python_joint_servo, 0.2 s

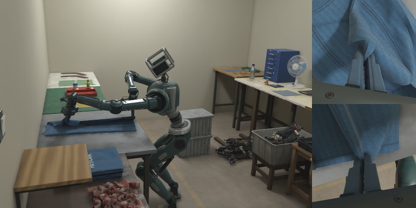R joints 109 -8 -95 105 -74 78 -87, 251 120 851, 0 1 -100, 31 -95 0, 4. L joints 88 39 -70 40 88 -78 -32, 680 379 882, 38 -23 -89, -53 -85 -1, 5. Torso joints 243. Base. Camera -256 2297 1639, 14 -95 -29, -99 -15 2
right.servo_j([1.895, -0.148, -1.651, 1.831, -1.294, 1.366, -1.518])
right.gripper.move(0.004)
left.servo_j([1.536, 0.674, -1.217, 0.706, 1.536, -1.362, -0.556])
left.gripper.move(0.005)
torso.move(0.243)
base.move(0.000, 0.000, 0.000)

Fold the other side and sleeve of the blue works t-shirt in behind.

right.servo_j([1.885, -0.150, -1.659, 1.832, -1.304, 1.357, -1.531])
right.gripper.move(0.002)
left.servo_j([1.514, 0.681, -1.216, 0.720, 1.531, -1.344, -0.555])
left.gripper.move(0.002)
